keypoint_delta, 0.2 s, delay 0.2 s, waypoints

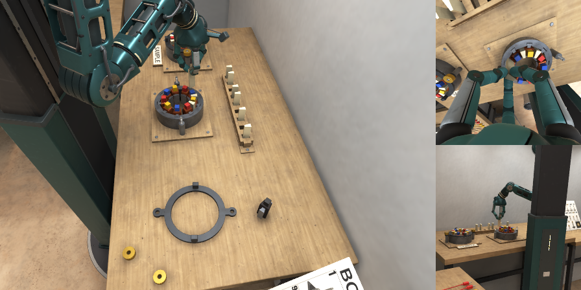R -54 515 702, -1 100 1, -65 0 -76, 6, tips 0 -10 151, 11 6 151, -10 6 151. Base. Camera 665, 4 78 62, 100 -5 0

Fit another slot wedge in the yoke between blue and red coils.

R500516500498499497503499504t500515491i480489487m521489486 B501500500
